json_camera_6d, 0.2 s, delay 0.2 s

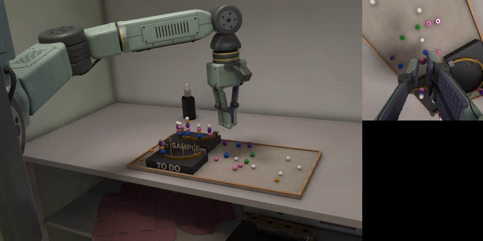R 120 -3 982, 9 94 33, -88 23 -42, 12. Base. Camera 431, -8 -95 -32
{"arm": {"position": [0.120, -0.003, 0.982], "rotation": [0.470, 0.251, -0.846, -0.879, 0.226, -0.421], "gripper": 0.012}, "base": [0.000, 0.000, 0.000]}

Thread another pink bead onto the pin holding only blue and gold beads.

{"arm": {"position": [-0.002, 0.001, 0.980], "rotation": [0.470, 0.245, -0.848, -0.879, 0.217, -0.424], "gripper": 0.009}, "base": [0.000, 0.000, 0.000]}
